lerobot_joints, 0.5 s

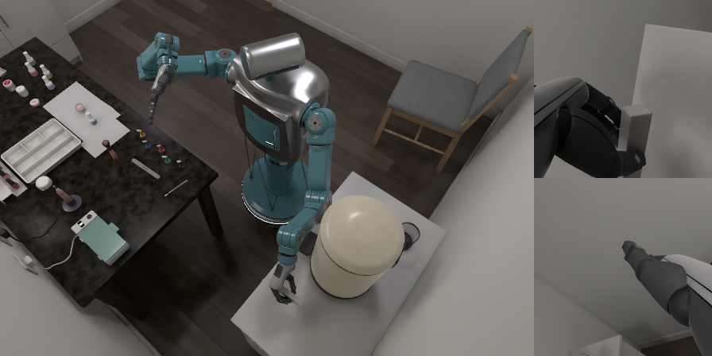R joints 105 40 -36 116 -100 78 -55, 455 -66 1364, 12 97 -21, 97 -16 -20, 29, tips 59 102 75, 26 141 101, 4 152 103. L joints 48 29 3 88 4 -80 -32, 618 519 946, 8 63 -77, -99 13 1, 17, tips 16 -28 124, 21 -62 124, 3 -57 126. Torso joints 252. Camera 868 643 2246, -37 -32 -87, -64 77 -1
{"right_j1.pos": 105.5, "right_j2.pos": 39.7, "right_j3.pos": -36.0, "right_j4.pos": 115.6, "right_j5.pos": -100.3, "right_j6.pos": 77.7, "right_j7.pos": -55.4, "right_grip.pos": 31, "right_thumb_x.pos": 59.2, "right_thumb_y.pos": 101.8, "right_thumb_z.pos": 75.0, "right_index_x.pos": 26.3, "right_index_y.pos": 140.5, "right_index_z.pos": 100.7, "right_middle_x.pos": 4.0, "right_middle_y.pos": 151.8, "right_middle_z.pos": 103.3, "left_j1.pos": 47.6, "left_j2.pos": 29.0, "left_j3.pos": 3.4, "left_j4.pos": 87.9, "left_j5.pos": 4.2, "left_j6.pos": -79.9, "left_j7.pos": -32.0, "left_grip.pos": 17, "left_thumb_x.pos": 16.1, "left_thumb_y.pos": -28.2, "left_thumb_z.pos": 124.0, "left_index_x.pos": 21.0, "left_index_y.pos": -62.3, "left_index_z.pos": 124.2, "left_middle_x.pos": 3.2, "left_middle_y.pos": -57.3, "left_middle_z.pos": 125.9, "t1.pos": 252.0}

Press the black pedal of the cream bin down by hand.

{"right_j1.pos": 93.3, "right_j2.pos": 39.6, "right_j3.pos": -37.9, "right_j4.pos": 123.4, "right_j5.pos": -105.5, "right_j6.pos": 65.9, "right_j7.pos": -68.1, "right_grip.pos": 30, "right_thumb_x.pos": 55.5, "right_thumb_y.pos": 104.0, "right_thumb_z.pos": 74.2, "right_index_x.pos": 26.3, "right_index_y.pos": 144.1, "right_index_z.pos": 96.2, "right_middle_x.pos": 4.8, "right_middle_y.pos": 153.7, "right_middle_z.pos": 101.5, "left_j1.pos": 51.2, "left_j2.pos": 27.7, "left_j3.pos": -5.2, "left_j4.pos": 89.6, "left_j5.pos": -1.5, "left_j6.pos": -76.5, "left_j7.pos": -34.9, "left_grip.pos": 2, "left_thumb_x.pos": 13.7, "left_thumb_y.pos": -37.3, "left_thumb_z.pos": 121.8, "left_index_x.pos": 21.0, "left_index_y.pos": -60.9, "left_index_z.pos": 123.6, "left_middle_x.pos": 4.0, "left_middle_y.pos": -49.2, "left_middle_z.pos": 122.4, "t1.pos": 252.0}
